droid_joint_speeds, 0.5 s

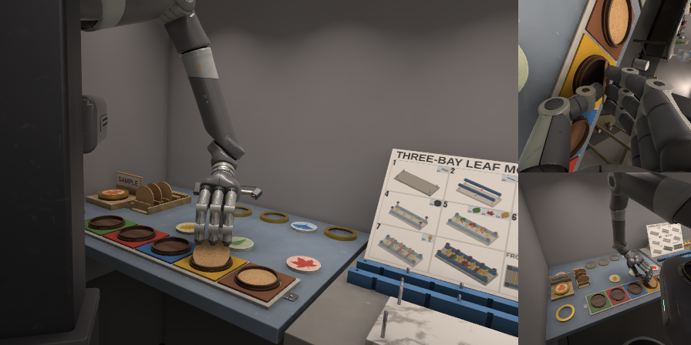R joints 36 65 -17 102 -31 71 137, 170 -323 58, -76 23 -61, -58 17 79, 0, tips 0 -13 176, 30 9 178, 0 9 178, -30 9 178. Torso joints 920. Base. Camera -583 -176 358, 94 -30 -19, -29 -95 7

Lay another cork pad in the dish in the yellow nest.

[-0.01, 0.01, 0.00, -0.02, 0.00, 0.02, 0.00, 0.98, 0.000, -0.020, 0.005, 0.000, 0.011, 0.002, 0.000, 0.013, 0.003, 0.000, 0.011, 0.002, 0.000, 0.000, 0.000, 0.000]
